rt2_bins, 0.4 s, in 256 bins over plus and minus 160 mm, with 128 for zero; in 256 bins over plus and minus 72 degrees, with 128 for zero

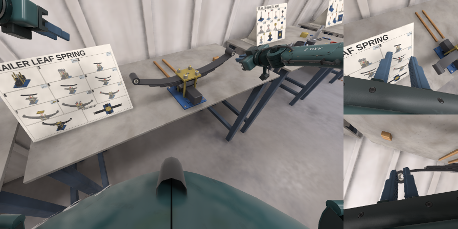R 751 -339 184, 88 19 -44, -41 77 -49, 12. L 543 334 351, 74 -14 -66, -19 -98 0, 32. Base. Head 0 48. Camera 108 0 484, 67 0 -74, 0 -100 0

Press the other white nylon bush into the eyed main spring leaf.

0 101 114 129 128 128 128 104 128 128 128 128 128 128 180 128 128 128 128 128
